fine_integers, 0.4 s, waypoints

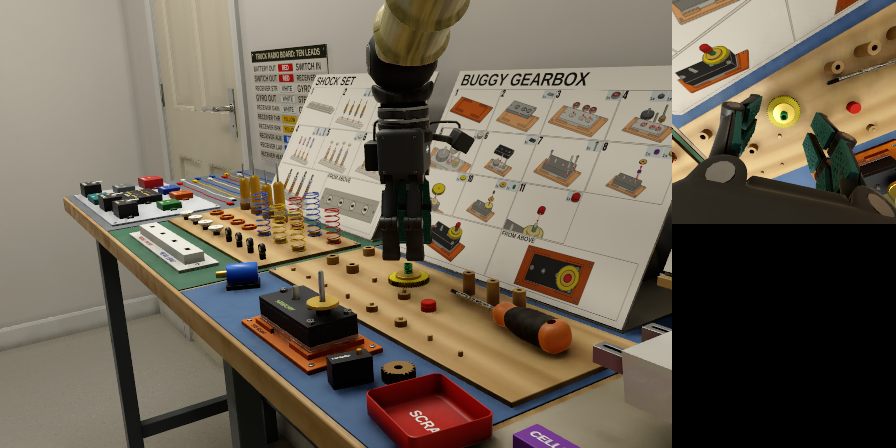R 910 -64 57, 0 1 -100, -90 -43 -1, 66. Camera 213 -556 291, 73 64 -24, 65 -76 -6
91048,-6398,5658,-26534,16685,12,6592

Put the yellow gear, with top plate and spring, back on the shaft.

91100,-6433,2062,-26538,16683,7,6594
